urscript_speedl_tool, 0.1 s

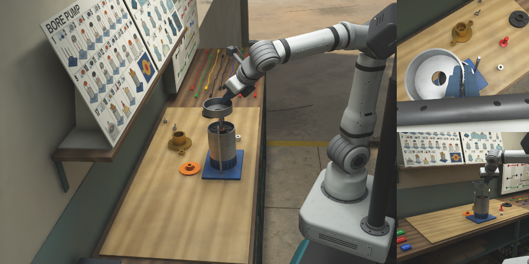R 34 611 1212, -50 77 41, 63 0 78, 4. Base. Camera 871, -4 51 86, 100 9 0

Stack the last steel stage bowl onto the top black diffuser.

speedl(in_tool([-0.032, 0.052, 0.068, 0.00, 0.00, 0.00]), a=5)
rq_move(255)
set_base([0.000, 0.000, 0.00])
